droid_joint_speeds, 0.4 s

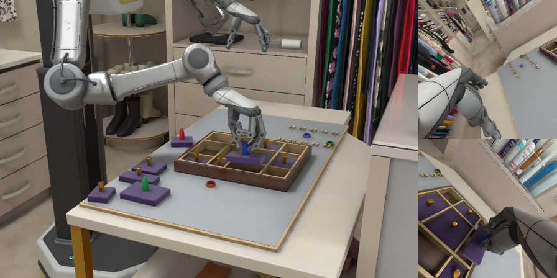R joints -1 32 -8 112 10 -69 23, 547 -434 101, 4 -14 -99, 99 -9 5, 10, tips 17 42 135, 27 66 135, 7 69 135, -11 43 72. L joints 33 35 -58 140 12 -110 76, 475 106 242, 0 0 -100, -100 0 0, 104, tips 9 10 133, 25 -112 135, 6 -113 135, -11 -113 131. Torso joints 785. Base. Camera 701 -1606 563, -19 92 -35, 98 20 0

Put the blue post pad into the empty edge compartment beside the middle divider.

[0.00, 0.00, -0.02, -0.01, -0.01, 0.02, -0.01, 1.00, 0.000, 0.000, 0.000, 0.000, 0.000, 0.000, 0.000, 0.000, 0.000, 0.000, 0.000, 0.000, 0.00, 0.00, 0.00, 0.00, 0.00, 0.00, 0.00, 0.00, 0.000, 0.000, 0.000, 0.000, 0.000, 0.000, 0.000, 0.000, 0.000, 0.000, 0.000, 0.000, 0.000, 0.000, 0.000, 0.000]
